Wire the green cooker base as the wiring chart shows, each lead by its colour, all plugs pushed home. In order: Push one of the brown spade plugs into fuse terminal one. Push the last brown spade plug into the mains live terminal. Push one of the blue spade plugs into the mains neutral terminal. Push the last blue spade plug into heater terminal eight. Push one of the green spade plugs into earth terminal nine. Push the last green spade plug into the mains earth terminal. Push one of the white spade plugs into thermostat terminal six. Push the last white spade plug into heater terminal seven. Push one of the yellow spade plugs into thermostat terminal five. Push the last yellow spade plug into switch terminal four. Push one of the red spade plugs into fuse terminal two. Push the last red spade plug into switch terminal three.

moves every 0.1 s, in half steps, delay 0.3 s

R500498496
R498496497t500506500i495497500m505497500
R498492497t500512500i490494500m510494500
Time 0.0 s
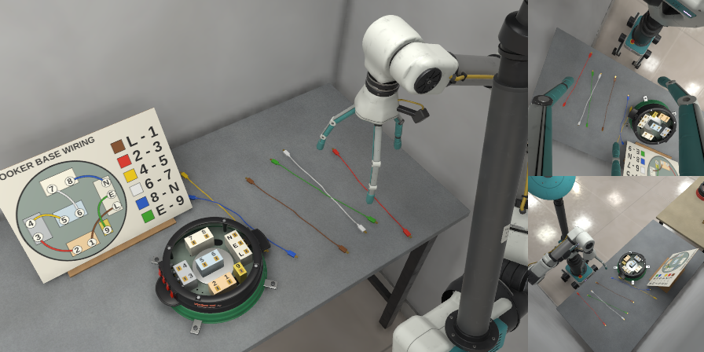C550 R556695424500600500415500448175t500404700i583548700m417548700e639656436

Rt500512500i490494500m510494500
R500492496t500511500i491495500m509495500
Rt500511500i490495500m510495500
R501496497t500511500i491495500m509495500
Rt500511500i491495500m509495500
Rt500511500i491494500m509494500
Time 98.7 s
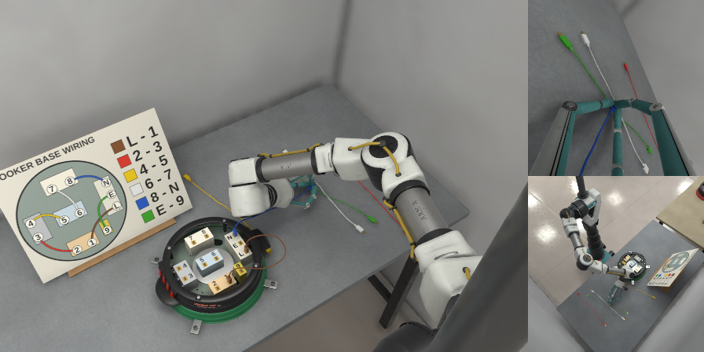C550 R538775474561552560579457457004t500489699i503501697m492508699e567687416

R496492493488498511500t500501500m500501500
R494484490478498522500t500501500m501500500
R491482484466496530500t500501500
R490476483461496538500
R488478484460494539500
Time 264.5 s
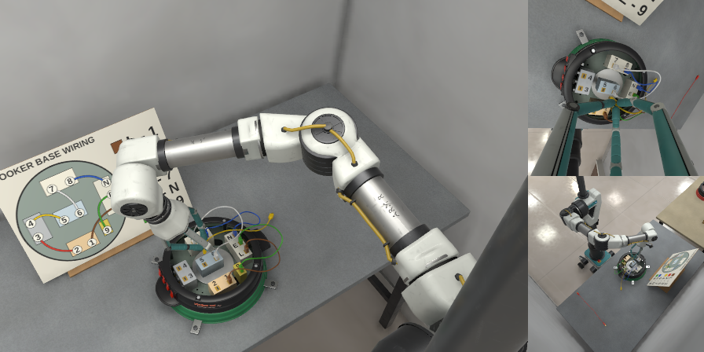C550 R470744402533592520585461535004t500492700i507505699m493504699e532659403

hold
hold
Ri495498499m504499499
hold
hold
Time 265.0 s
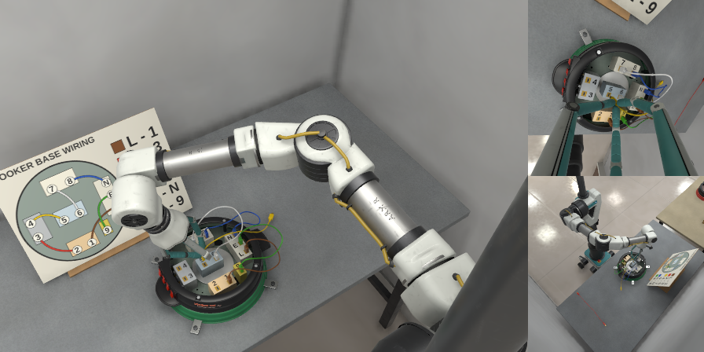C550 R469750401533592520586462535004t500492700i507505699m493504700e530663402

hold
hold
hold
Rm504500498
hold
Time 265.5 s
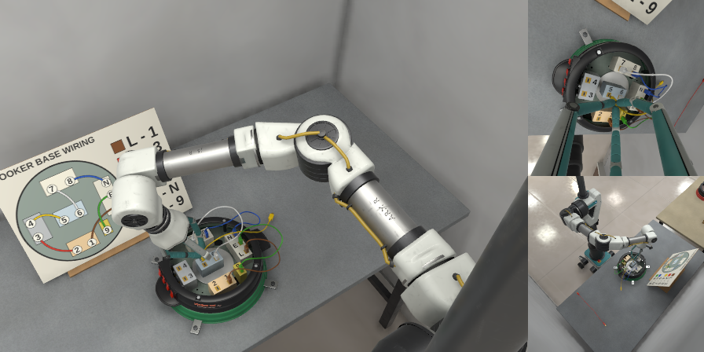C550 R469750401533592520586462535003t500492700i507504700m493504700e530663402

hold
R496502497500500491500
R494506497502498483500
R491510496501498474500i496500499m505500499
R490510494501498474500
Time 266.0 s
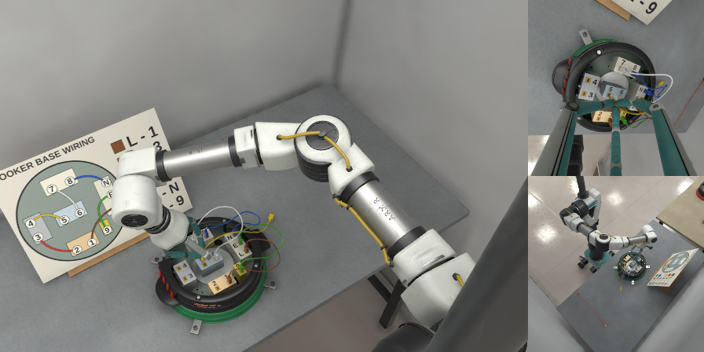C550 R469750401533592520586462535003t500492700i507504700m492504699e530663402

R493512495501498481500
R496516497i497500498
R499512498m505499498
hold
hold
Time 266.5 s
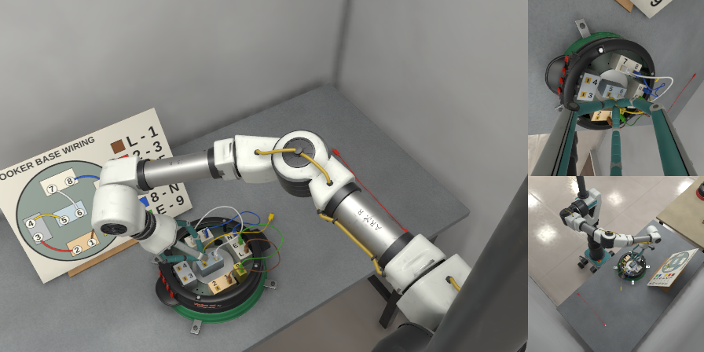C550 R468752401546586521579449535004t500492700i507504700m493504700e521666396

R501498497502500499500
R501498497
Ri495499499
hold
Rm504499499
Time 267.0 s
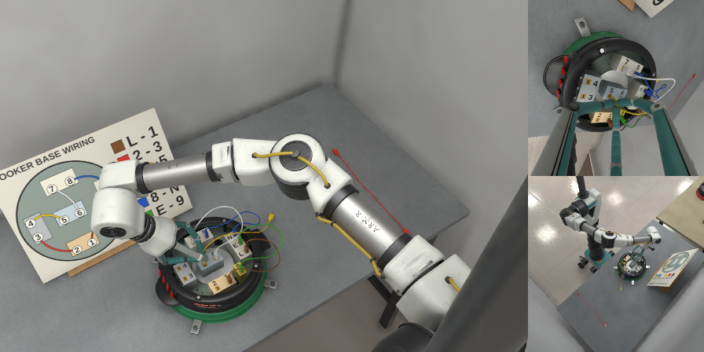C550 R468753401547586521578448535004t500492700i508504699m493504699e520668395

R500500496i495500499
R500502496
R500504496
R500504496
R501504497
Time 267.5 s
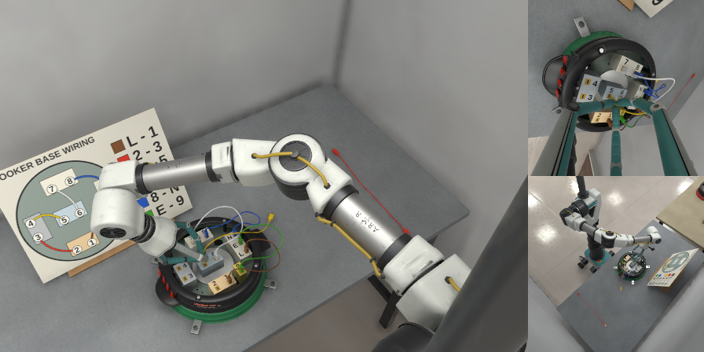C550 R468753401547586522578448535004t500492700i507504699m493504699e520668395

R501502497497498504500
R502500499494496510500
R503500498493496516500
R504498500490494519500
R503498498488494520500i496499499
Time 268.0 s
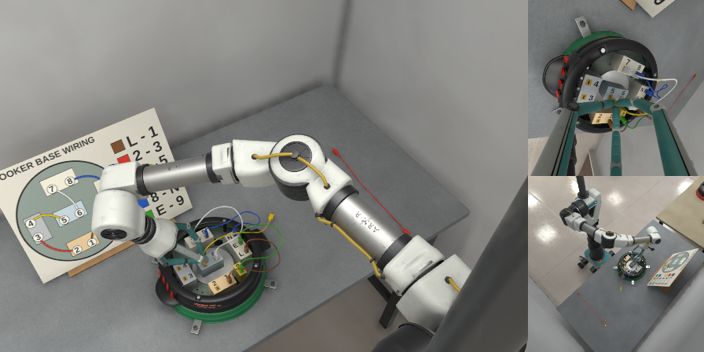C550 R468754401547586522578449535004t500492700i507504699m493505700e520668395

R504498500488494520500
R504500500489494522500m505498499
R504500500489494522500
R504502500490494519500m504497499
R502506499i495498499
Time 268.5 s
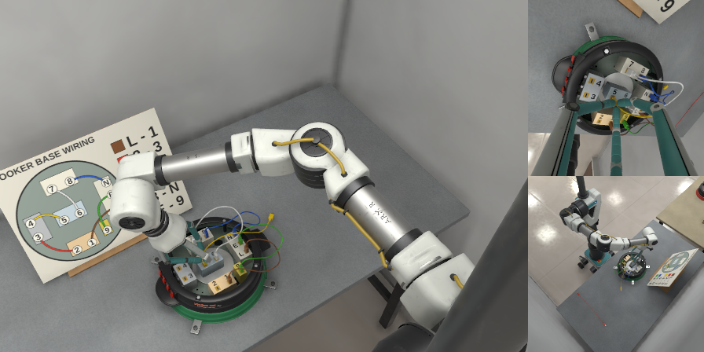C550 R468754401533593517582463542004t500492700i507505700m493505700e529667402

R501508497
hold
Rm504496499
hold
hold
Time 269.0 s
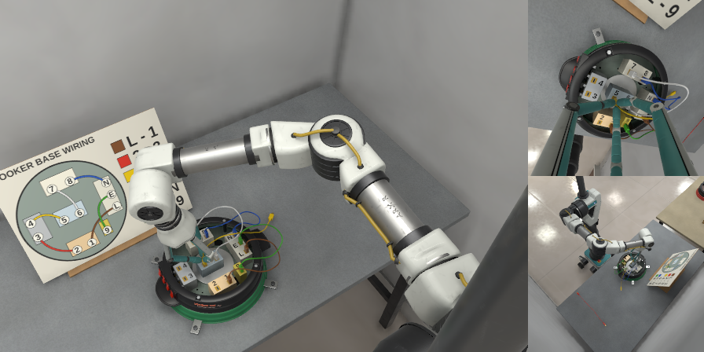C550 R468754401524596513584473546004t500492700i508504700m493505699e537667407

R501506497500504500500
R501504497500506500500m504495499
R501504497500506500500
R501506497
R501508497i495500498
R501512497
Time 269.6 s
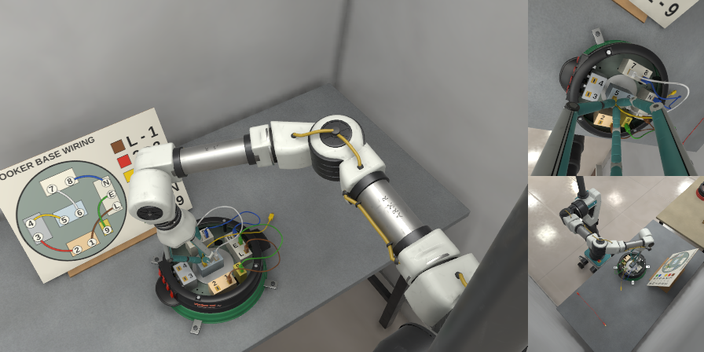C550 R468754401524596513585473545004t500492700i507503700m493505700e537667407

R499514498m504495498
R499516498
R499516498i494501499m503495499
R502518499
R502520499
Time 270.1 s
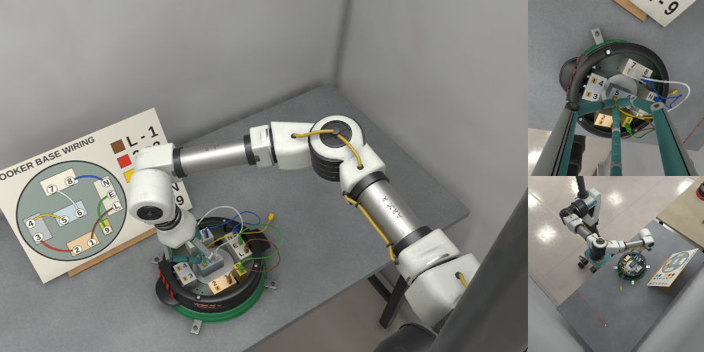C550 R468755401524596512586473544003t500492700i508503699m493504699e537667407

R502522499
Ri493500500
R502520499m503495500
hold
hold
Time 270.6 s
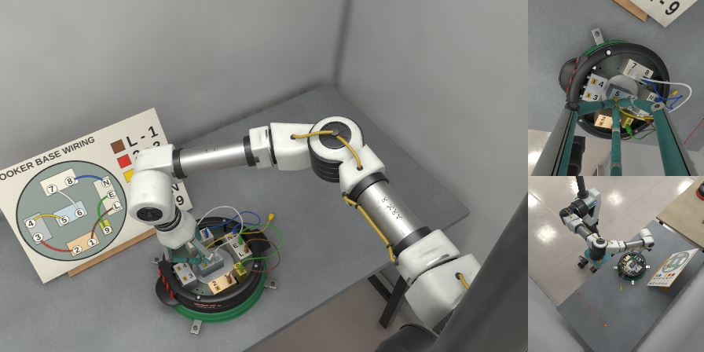C550 R468756401524596513586473544004t500492700i507504699m492504699e537667406

R501510497
R501506497i496499500
Rm505495500
Rm505495499
hold
Ri496499499
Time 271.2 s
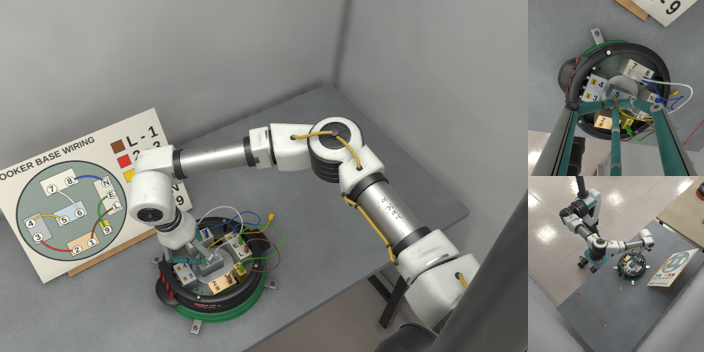C550 R468756401524596513586473544004t500492700i506505699m492504700e537668406

Rm505495498
hold
R501506497i497499499
R501502497
R499500498t500495499i501501499m501498498
Rt500492500i505504500m497501499
Ri506504500m496502499
Ri506503500m496503499
Ri503501500m497503500
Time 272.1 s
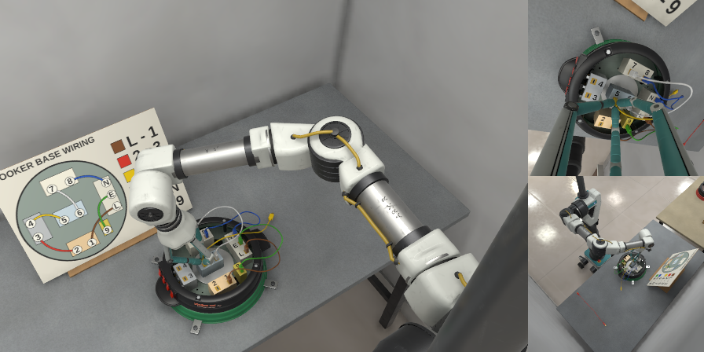C550 R468756401524596512586473544006t500489699i507505699m492503699e537668407

Rm498503501
R501492497
R501482497m499501501
R501466497
R500446496
R503432501t500506500i496497500m504497500
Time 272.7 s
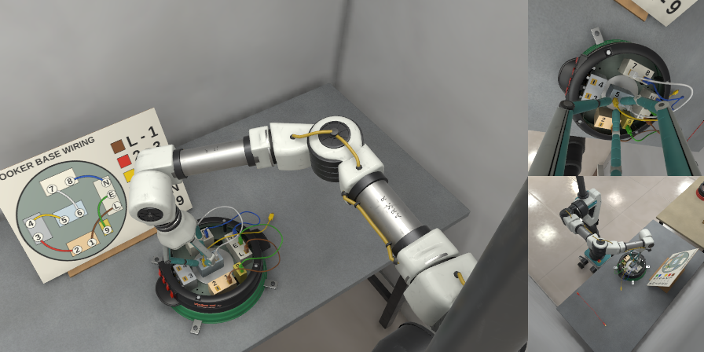C550 R468756401524596512586473544019t500484700i514508699m487508699e537668407

R510426510501502502500
R526432527501506502500m504497500
R544444546500510504500t500508497i491495496m510494496
R563458568501512506500t500500499i499500500m501500500
R577466585502514508500t500498501
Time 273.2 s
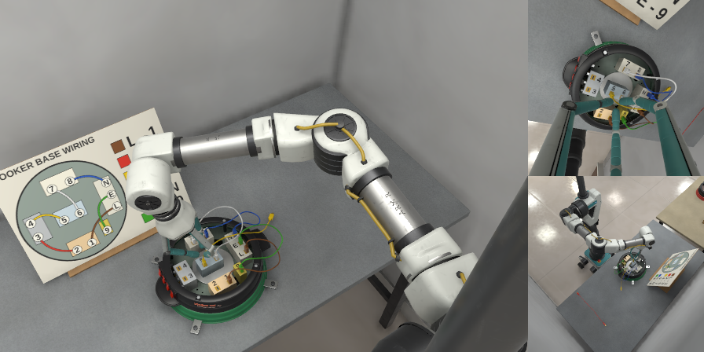C550 R469746402523596512586473544011t500489700i511506699m489506700e539662407

R588472595503516510500e609482531
R590474599503518510500t500499501
R591482601504518511500
R591494601504520511500
R590508603504520511500
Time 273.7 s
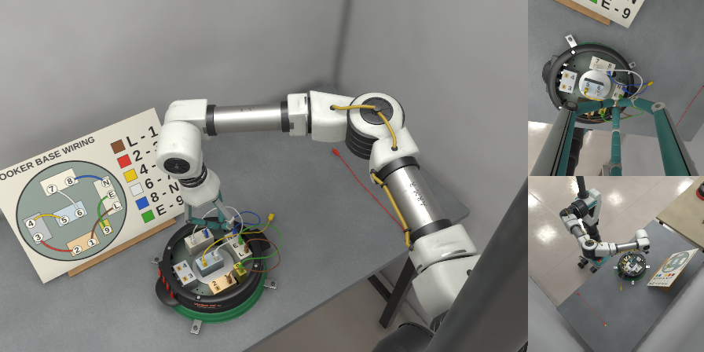C550 R481737416520597512591477536007t500490700i508505699m492505699e556657413

R590520603503522514500
R585534599503522514500
R578548594504520511500
R564568581505516509500
R548588565504514507500
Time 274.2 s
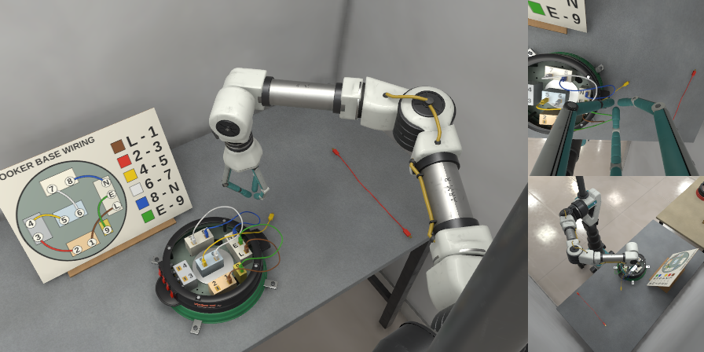C550 R498736435513598512596484524007t500490700i509505699m491505700e579658416

R531602542506510503500
R514602517510506501500e508540502
R500592496514504497500
R489580476518502495500
R482568464519500494500
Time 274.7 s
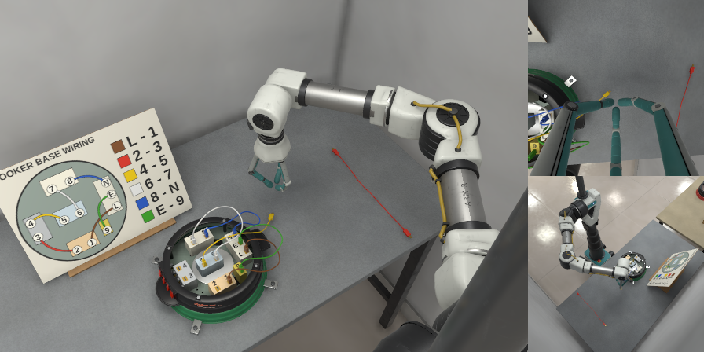C550 R512752454507599512599491510008t500490700i509505699m491505700e591667417

R481560458521500493500
R482546455522500490500
R484532454522500490500
R486520459520500491500
R490512466517500493500
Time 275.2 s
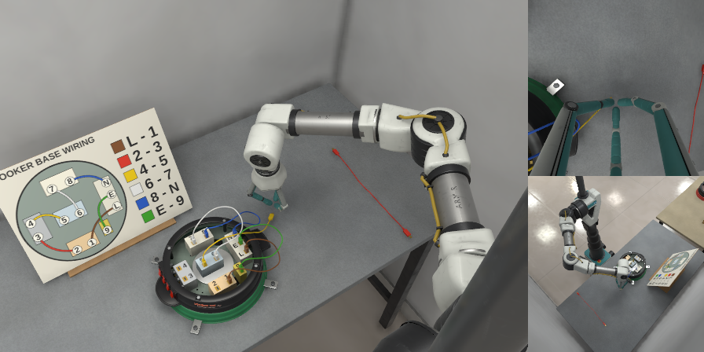C550 R511769452511597524599487507008t500490700i509505699m491505700e586672418

R494506478
R496502489505500497500
hold
hold
hold
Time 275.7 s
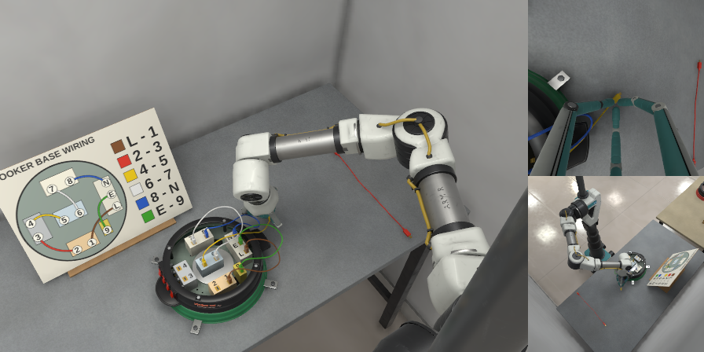C550 R509774445516592536598480505008t500490700i509505699m491505700e579672418

R501508497
R502518499
R502524499
R500524500
R499518498
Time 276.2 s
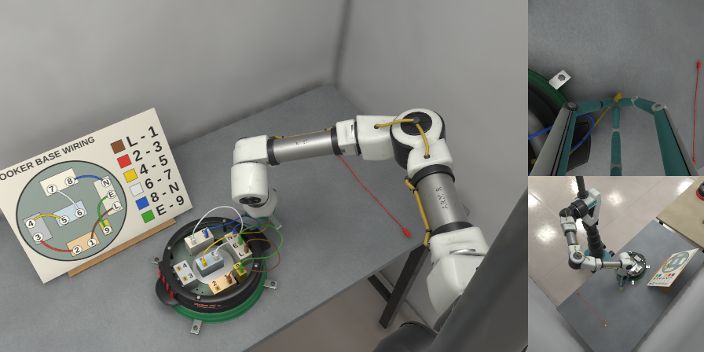C550 R509775445517591537598480505008t500490700i509505699m491505700e578672418

R499512498
R502506503502502499500
R505502509503506498500
R506502515505514497500t500499500
R508502518507524496500
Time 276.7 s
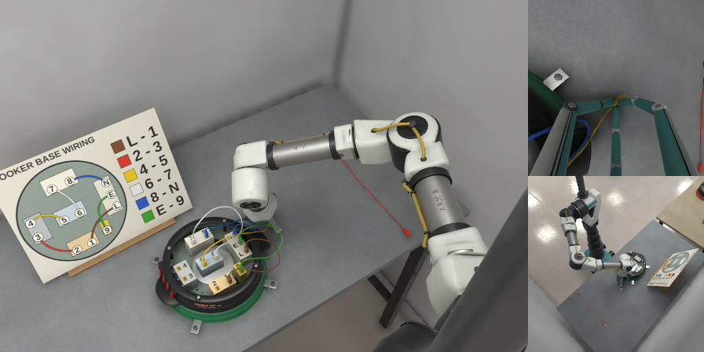C550 R509779445517591537598480505007t500490700i509505699m491505700e577675418

R510502517507534496500t500498500
R509500516507540496500
R512500514506542494500
R516500512506542494500t500498501
R518500508506536494500m499500500
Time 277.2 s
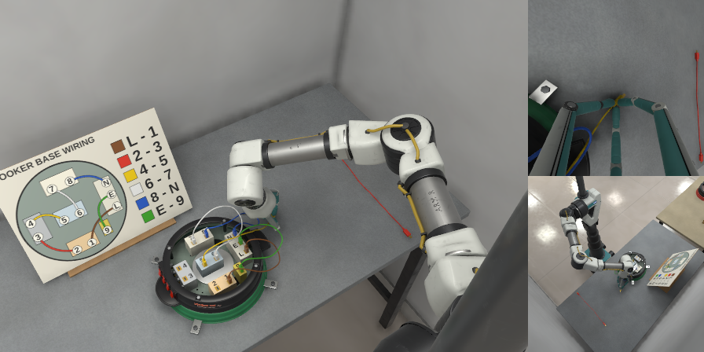C550 R510779448524590537597478490007t500490699i509505699m492505699e574676418

R522502506508528493500
R525502504509516492500
R523502501509502491500t500499501e493496499
R519502501515492485500
R513504499519484480500
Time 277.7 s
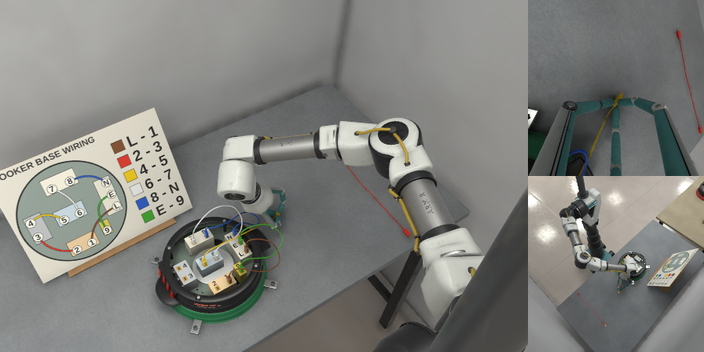C550 R514779451536587533591476465008t500490699i509505699m491505699e569678417

R506504499520488478500
R503502498519492480500
R504502500513498486500
R502500499
Rt500498501
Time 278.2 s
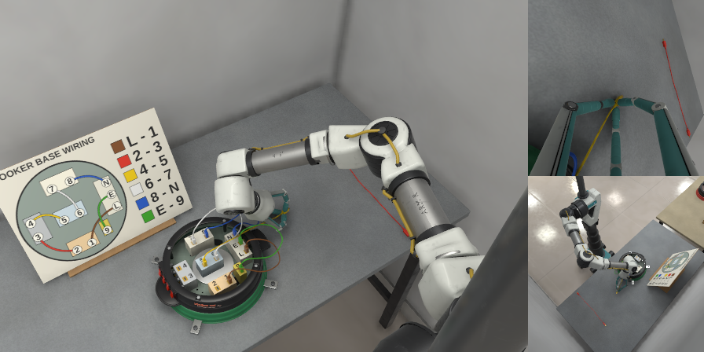C550 R518779452543579544589469467007t500490699i509505699m491505699e565677416

hold
hold
hold
R503498501502500499500
R503496501503500498500
R504494503504500495500
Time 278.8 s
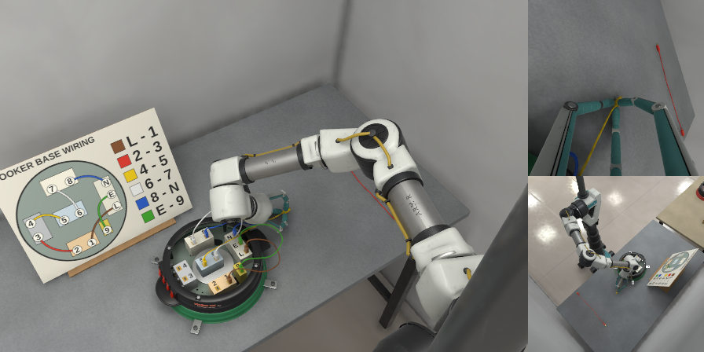C550 R518779452546575548588467467008t500490700i509505699m491505699e561677416

R503490501504500495500
R504478503509500491500t500499500
R505468504514500488500m501500500
R506462503516500484500t500501499
R506460503518500483500
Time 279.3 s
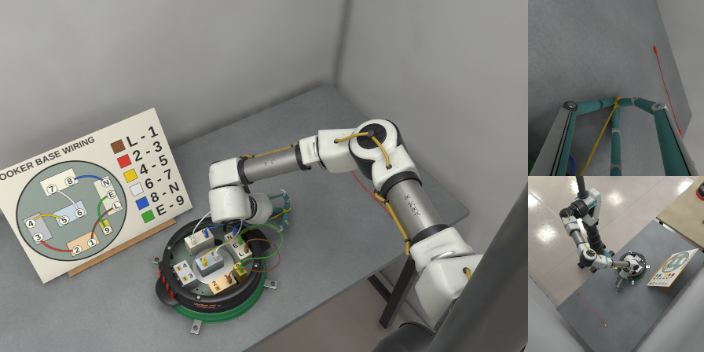C550 R519778453548573549587466466009t500488700i509505699m491505699e560677415

R504460503518500483500
R503458501520500482500t500501500
R502458499520500482500
R500458500521500479500t500502500
R499460498520500482500
